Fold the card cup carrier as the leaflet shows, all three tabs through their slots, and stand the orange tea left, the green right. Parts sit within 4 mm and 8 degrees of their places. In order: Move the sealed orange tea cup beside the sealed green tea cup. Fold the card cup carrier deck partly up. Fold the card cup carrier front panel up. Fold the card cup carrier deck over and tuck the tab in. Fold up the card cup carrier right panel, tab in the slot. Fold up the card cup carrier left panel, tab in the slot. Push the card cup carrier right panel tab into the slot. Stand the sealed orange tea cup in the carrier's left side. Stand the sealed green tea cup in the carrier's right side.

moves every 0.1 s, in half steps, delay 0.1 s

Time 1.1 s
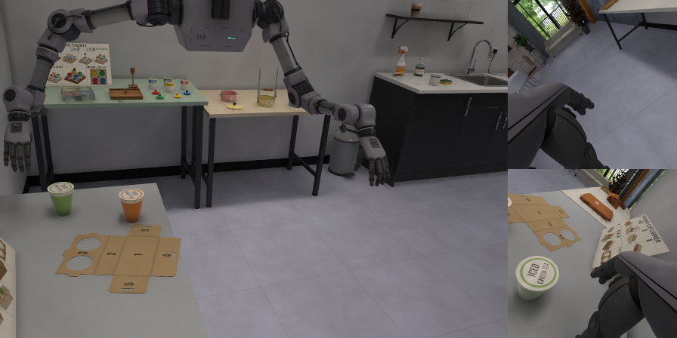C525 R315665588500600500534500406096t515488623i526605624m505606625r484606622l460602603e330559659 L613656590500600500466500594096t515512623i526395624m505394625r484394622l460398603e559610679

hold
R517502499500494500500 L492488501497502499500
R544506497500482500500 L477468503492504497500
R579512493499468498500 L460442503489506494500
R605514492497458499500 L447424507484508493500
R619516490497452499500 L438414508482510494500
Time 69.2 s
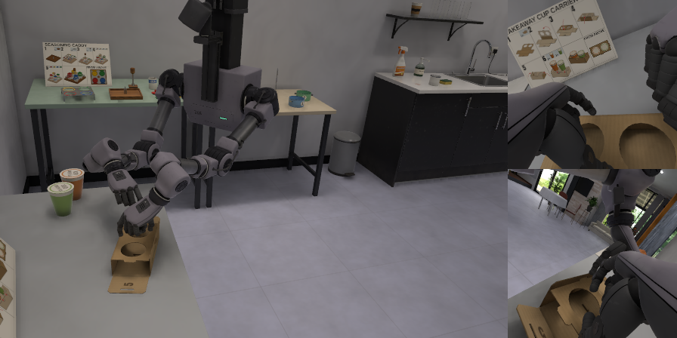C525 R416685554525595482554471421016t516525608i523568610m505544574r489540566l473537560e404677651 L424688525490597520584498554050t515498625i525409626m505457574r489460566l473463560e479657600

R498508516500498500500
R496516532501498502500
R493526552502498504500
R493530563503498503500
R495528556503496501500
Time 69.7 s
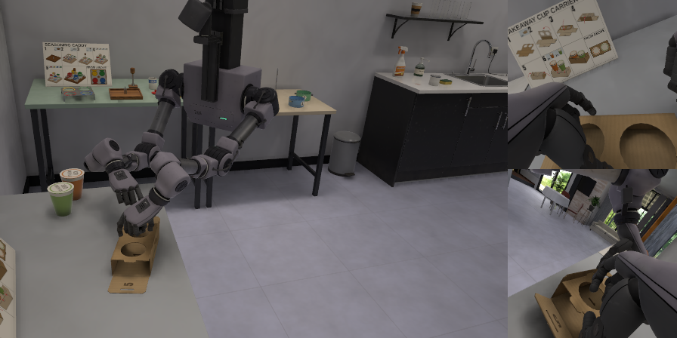C525 R414690564524596483555472421016t516525608i523568610m505544574r489540566l473537560e404684659 L424688525490597520584498554050t515498625i525409626m505457574r489460566l473463560e479657600

R497520540503496501500
R498510520
hold
hold
hold
hold
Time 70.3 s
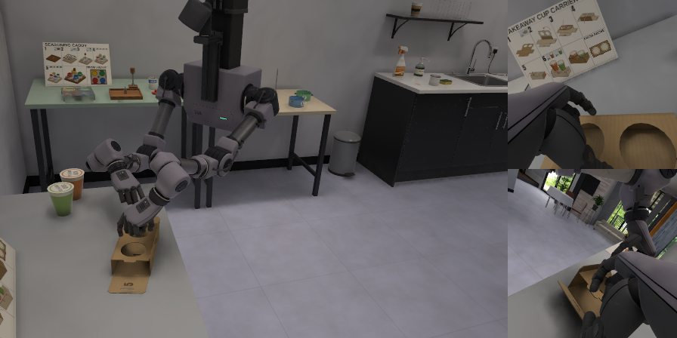C525 R414693569524596484557473422016t516525608i523568610m505544574r489540566l473537560e404687663 L424688525490597520584498554050t515498625i525409626m505457574r489460566l473463560e479657600

R500508500 L500514496498498501500
R500516500 L499526492498496501500
R501524502 L500536496
R503528501502502499500 L499532498
R502526499 L501528502
R500520500 L503522503
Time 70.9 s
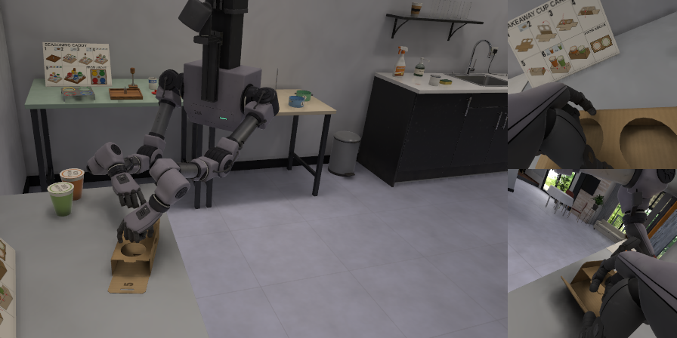C525 R414697569524596485556474422016t516525608i523568610m505544574r489540566l473537560e404688664 L423694524489597519583498555050t515498625i525409626m505457574r489460566l473463560e480658600

R500516500 L504518505
R500516500 L505518507
R501516497 L503520507
R502512495
R503506490
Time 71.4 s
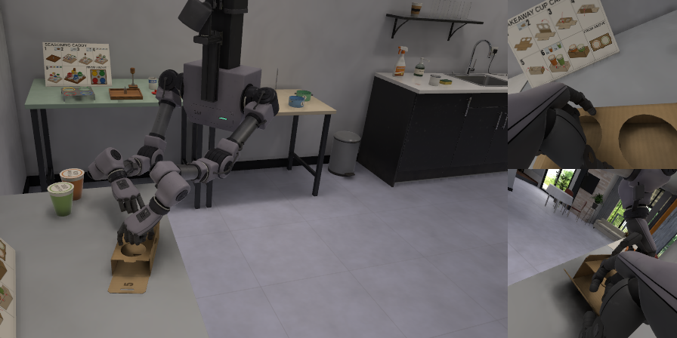C525 R414701568524596485556474421016t516525608i523568610m505544574r489540566l473537560e405689665 L424696524489598519583499555050t515498625i525409626m505457574r489460566l473463560e480660601

R503500486 Lt499500499
R501500487
R502500488
R501502493 Lt499499500
R500500496 Li500501500
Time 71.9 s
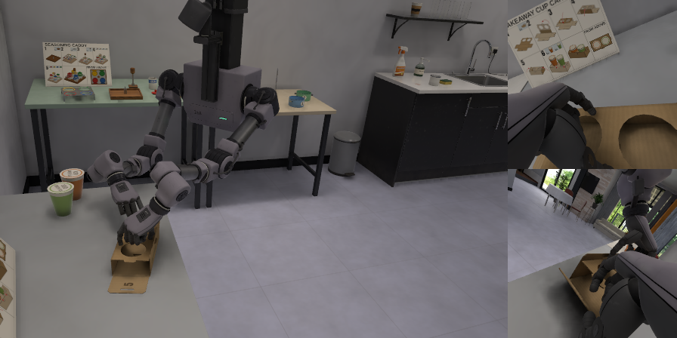C525 R414702565524596485556474421016t516525608i523568610m505544574r489540566l473537560e405687662 L423696524488598519583499555051t515499624i525409625m505457574r489460566l473463560e480660601

R500496500497500499500
R502490499
R501486491497500497500 Lt499498501
R502482480497500497500
R503482475 Lt498498501i500501501
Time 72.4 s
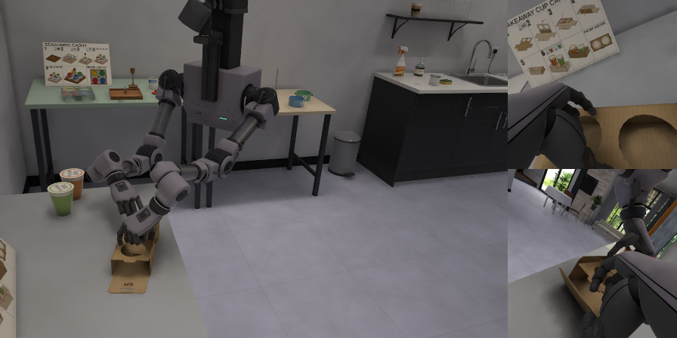C525 R414700563525595483556472422016t516525608i523568610m505544574r489540566l473537560e405686661 L423696524489598519583499555051t515499624i525409625m505457574r489460566l473463560e480660601

R504484472
R501490471
R501494471
R504496477
R503498481
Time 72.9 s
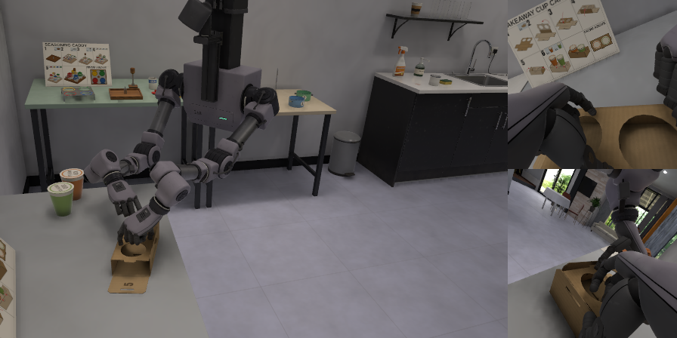C525 R415696554526595483555471422016t516525608i523568610m505544574r489540566l473537560e404679654 L423696524489598519583499555051t515499625i524409626m505457574r489460566l473463560e480660601

R502498488
R501500493
R500502496t500501500 Lt498498500
R501502497
Rt499502500
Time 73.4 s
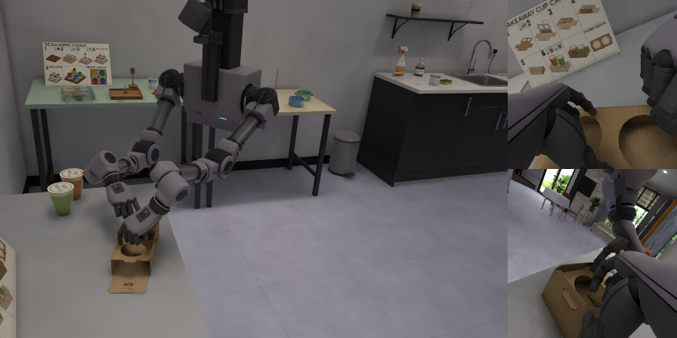C525 R415696552526595483555471422018t517523608i523568610m505544574r489540566l473537560e403677652 L423696524489598519583499555050t515498625i524409626m505457574r489460566l473463560e480660601

R502502499t498502500
hold
Rt498503500 Li500500499
R502500499 L503518507t498498500
R500494500t497504500 L502510504
R501484502 L500500500
R500466504t497505499 L499484498
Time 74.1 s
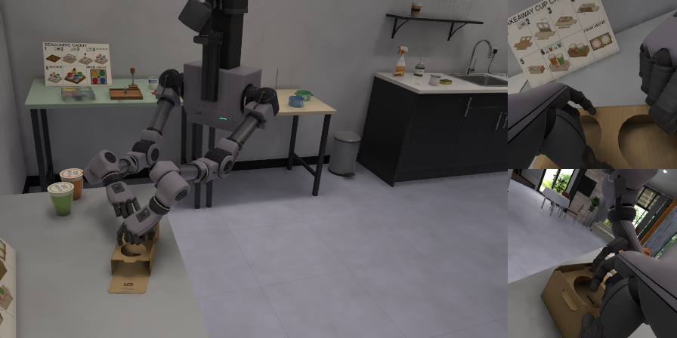C525 R415695552525595483555471422017t515524609i523568610m505544574r489540566l473537560e403677651 L424696524489598519583498555050t514497624i525408625m505457574r489460566l473463560e480659600

R500454506 L499470498
R498458505t501500500 L499462498t501501500
R500470504t502498500 L500468500t502501500i500500501
R500484504 L500480500
Lt501501500
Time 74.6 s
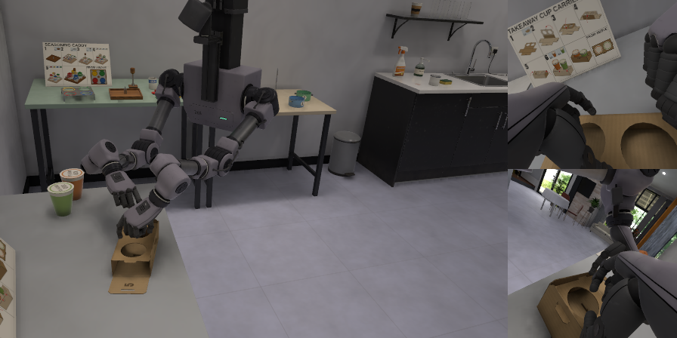C525 R415685553525595482555471422015t515526609i523568610m505544574r489540566l473537560e403676650 L424688524489598519583498555050t515497625i525409626m505457574r489460566l473463560e479657600

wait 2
Rt500497500i500503500 L500500500t500498498i500502499
Rt500493501i501507500 Lt500494493i499505495
Rt500490502i501509501 Lt500491488i499508490
R500500500t500489505i501511505 Lt500490486i499509487
Rt500489509i501510509 Lt500490490i499510489
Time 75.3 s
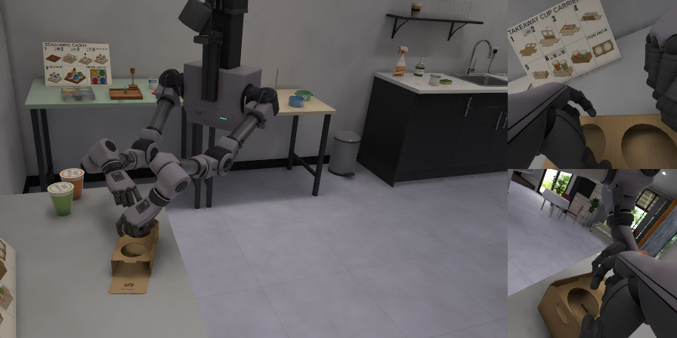C525 R415686553525595483555471422027t515517610i524576610m505544574r489540566l473537560e403676650 L424688524489598519583498555038t515490616i524417619m505457574r489460566l473463560e479657600

Rt500489512i501511513 Lt500489495i499510493
Rt500490510i500506510 Lt500490498i499510497
Rt500493506i500506506 Lt501496499i500505498m500500499
Lt501488497i499511496m500500497r500499498l500500498
Rt500499501 Lt500501500i500502500m500499500r500499500l500499500
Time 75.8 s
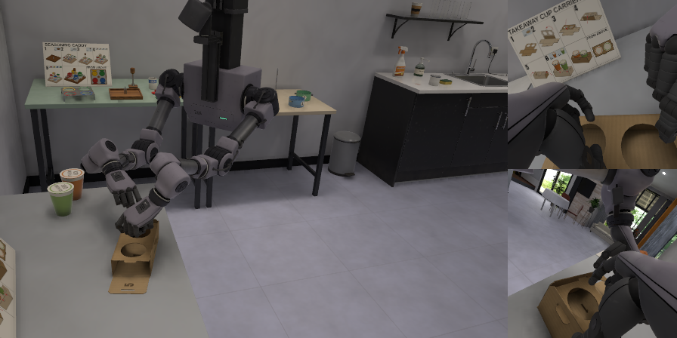C525 R415685553525595483555471422049t515503623i524589625m505544574r489540566l473537560e402676650 L424688524489598519583498555018t515477608i523430609m505457574r489460566l473463560e479657600

Lt500500501m500500501r500500501
Lt500498499i500505499m500500501r500501500l500499500
Lt500502501i500498501m500500501r500501500l500501500
Lt500501500i500498501l500501500
hold
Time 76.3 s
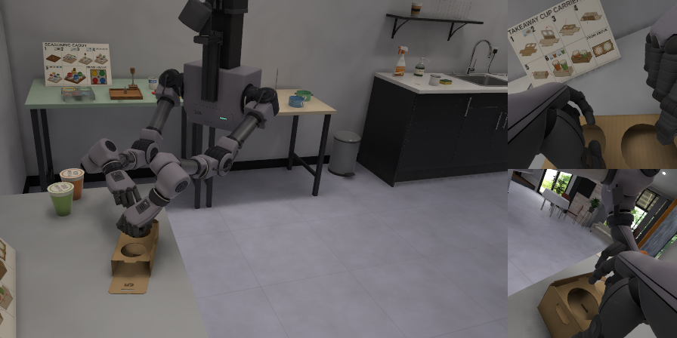C525 R415685553525595483555471422051t515502624i525591626m505544574r489540566l473537560e403676650 L424688524489598519583498555011t516472607i522437608m505456574r489460566l473462559e479657600

hold
hold
B503497501
B511491505
B524481510
B535472514
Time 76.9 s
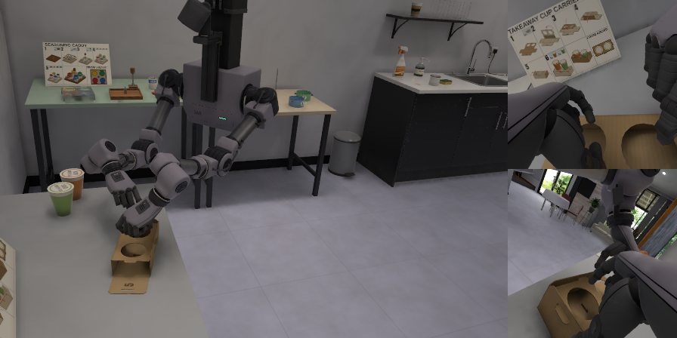C525 R414686552526595483556471422051t515502624i525591626m505544574r489540566l473537560e401676649 L423689524489598519583498556016t516475608i523432610m505456574r489460566l473463559e478657599

B543466517
B547463519
B546463519
B540467517
B532474513
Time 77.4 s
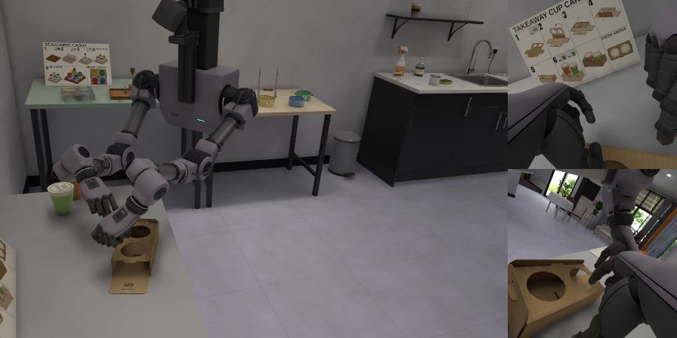C525 R398685536526595484560471426051t515502624i525591626m505544574r489540566l473537560e380676633 L409688508488598518580499560016t516475608i523432610m505456574r489460566l473463559e460657587

B519485508
hold
hold
hold
hold
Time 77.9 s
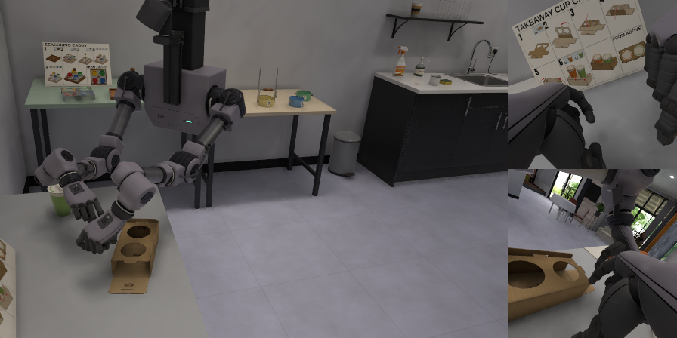C525 R393686529527595485562471427051t515502624i525591626m505544574r489540566l473537560e371676625 L404688501488598518578498563016t516475608i523432610m505456574r489460566l473463559e452657581

hold
hold
hold
R514502503506500500500 L513506495499492498500
R525502503514500498500 L525512488496484495500
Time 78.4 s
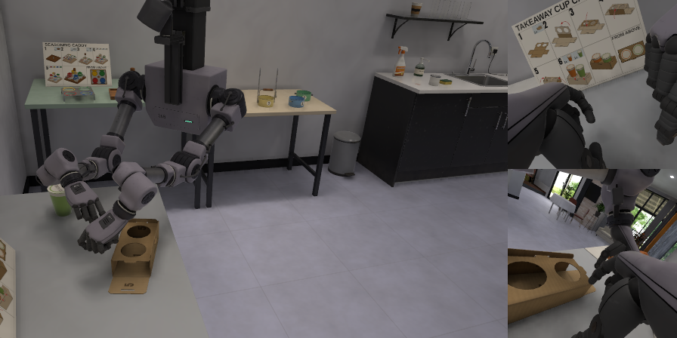C525 R393686529527595485562471427051t515502624i525591626m505544574r489540566l473537560e372676625 L404688501487598518578498563016t516475608i523432610m505456574r489460566l473463559e453657582

R541504505525502498500 L542520481494476492500
R551504507531502496500 L551526477494468490500
R555506508533504495500 L555526475493466488500
R556506510533504495500 L555528475493464488500
R556508510533506495500 L554526474493466488500
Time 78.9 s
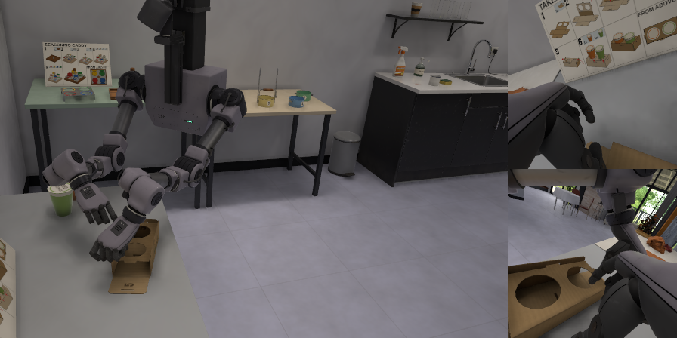C525 R404687532530595508560488421051t515502624i525591626m505544574r489540566l473537560e378671620 L416694496492599511560496580016t516475608i523432610m505456574r489460566l473463559e455664585

R553506508533506495500 L556528473495466487500
R544504506526506496500 L556526473495466487500
R531504502520504496500 L556528473497466486500
R516502502510502498500 L552528474497466486500
R505502502 L550526473497468486500
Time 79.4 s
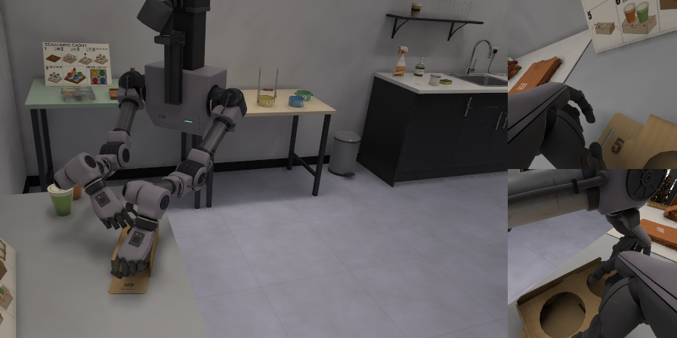C525 R415688534533590527556504417051t515502624i525591626m505544574r489540566l473537560e382666616 L429700489500600506535495594016t516475608i523432610m505456574r489460566l473463559e457667585

L541520479499472487500
L530516483501480491500
L518508491500490496500
L507502497499496498500
hold
